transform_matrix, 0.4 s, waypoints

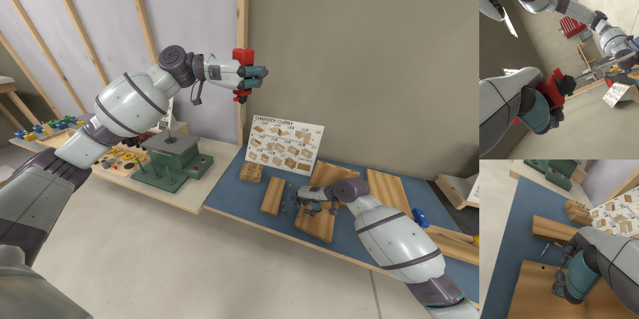R 717 -79 804, 0 -2 -100, 46 89 -2, 5, tips 24 40 134, 26 77 136, 9 54 92. L 698 149 1351, 70 -71 -4, 70 70 -11, 0, tips 13 -55 141, 27 -38 131, 8 -43 97. Base. Head 22 38. Camera 201 32 1445, 73 29 -62, 37 -93 0
right matrix: -0.887 0.461 -0.001 0.717 0.461 0.887 -0.019 -0.079 -0.008 -0.018 -1.000 0.804; gripper: 0.005; thumb: 0.024 0.040 0.134; index: 0.026 0.077 0.136; middle: 0.009 0.054 0.092
left matrix: -0.108 0.702 0.703 0.698 -0.049 0.703 -0.710 0.149 -0.993 -0.111 -0.042 1.351; gripper: 0.000; thumb: 0.013 -0.055 0.141; index: 0.027 -0.038 0.131; middle: 0.008 -0.043 0.097
base: 0.000 0.000 0.000
head: 0.378 0.666

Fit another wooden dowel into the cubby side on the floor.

right matrix: -0.887 0.461 -0.001 0.716 0.461 0.887 -0.019 -0.079 -0.008 -0.018 -1.000 0.857; gripper: 0.006; thumb: 0.024 0.039 0.133; index: 0.027 0.077 0.136; middle: 0.009 0.054 0.093
left matrix: -0.113 0.702 0.703 0.698 -0.044 0.704 -0.709 0.149 -0.993 -0.111 -0.049 1.351; thumb: 0.018 -0.076 0.132; index: 0.027 -0.035 0.128; middle: 0.009 -0.039 0.093
